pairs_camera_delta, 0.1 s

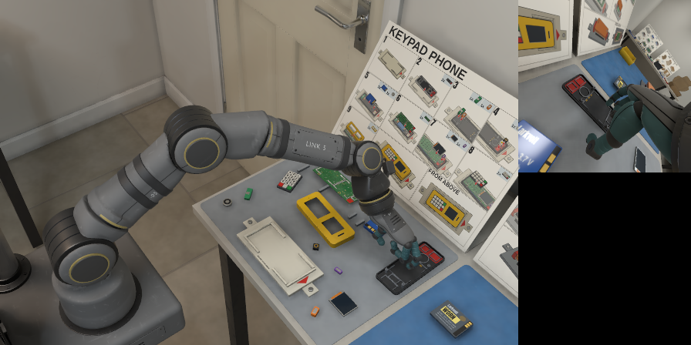R 262 159 1189, 2 70 71, 63 54 -56, 40, tips 13 3 97, 12 75 98, 5 37 63. Base. Camera 1843, -3 -70 -71

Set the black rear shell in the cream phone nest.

position x=+2 y=-2 z=-3 rotation rx=+0.0 ry=+0.1 rz=+0.0 grip=+1 thumb thumb_x=-1 thumb_y=+0 thumb_z=+0 index index_x=+0 index_y=+0 index_z=+0 middle middle_x=+0 middle_y=+0 middle_z=+0 | base forward=+0 left=+0 turn_left=+0.0
